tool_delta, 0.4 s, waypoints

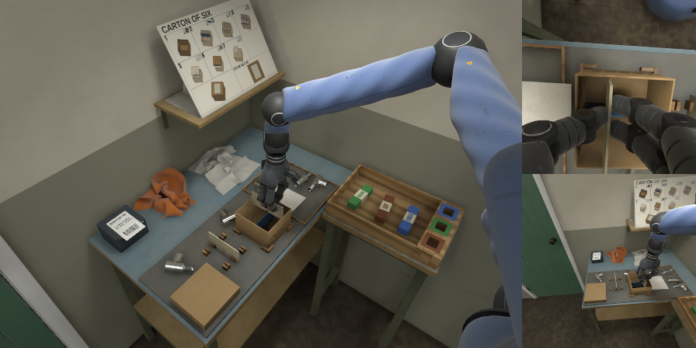R 41 845 804, -1 100 -5, -62 -5 -78, 0, tips 0 -11 175, 15 9 177, -15 9 177. Base. Camera 988, 0 67 75, 100 0 0

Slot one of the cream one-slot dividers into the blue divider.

R502499525500498500500t500514493i500488495m500488495 B500500500
